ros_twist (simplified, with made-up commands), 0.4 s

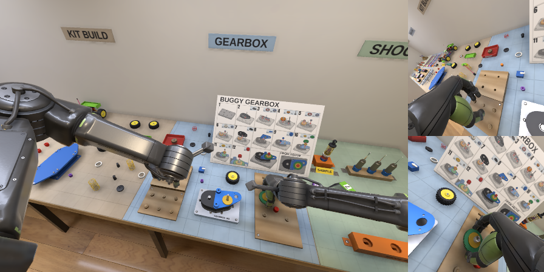R 499 -138 27, -1 0 -100, 100 0 -1, 51, tips 15 13 124, 23 79 126, 6 79 126, -9 41 58, -21 40 53. L 430 193 128, 0 -2 -100, -68 -73 2, 27, tips 15 -26 124, 24 -68 125, 6 -68 125, -10 -40 66, -22 -39 59. Base. Camera 107 17 624, 74 16 -65, 21 -98 0

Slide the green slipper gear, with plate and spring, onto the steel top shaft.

right_twist: {linear: {x: 0.001, y: 0.002, z: 0.033}, angular: {x: 0.00, y: 0.00, z: 0.00}}
right_gripper: {position: 0.036}
right_thumb: {thumb_x: 0.000, thumb_y: 0.000, thumb_z: 0.000}
right_index: {index_x: 0.000, index_y: 0.000, index_z: 0.000}
right_middle: {middle_x: 0.000, middle_y: 0.000, middle_z: 0.000}
right_ring: {ring_x: -0.002, ring_y: 0.002, ring_z: -0.004}
right_little: {little_x: -0.001, little_y: 0.002, little_z: -0.002}
left_twist: {linear: {x: 0.000, y: 0.000, z: 0.000}, angular: {x: 0.00, y: 0.00, z: 0.00}}
left_gripper: {position: 0.027}
left_thumb: {thumb_x: 0.000, thumb_y: 0.000, thumb_z: 0.000}
left_index: {index_x: 0.000, index_y: 0.000, index_z: 0.000}
left_middle: {middle_x: 0.000, middle_y: 0.000, middle_z: 0.000}
left_ring: {ring_x: 0.000, ring_y: 0.000, ring_z: 0.000}
left_little: {little_x: 0.000, little_y: 0.000, little_z: 0.000}
cmd_vel: {linear: {x: 0.000, y: 0.000}, angular: {z: 0.000}}
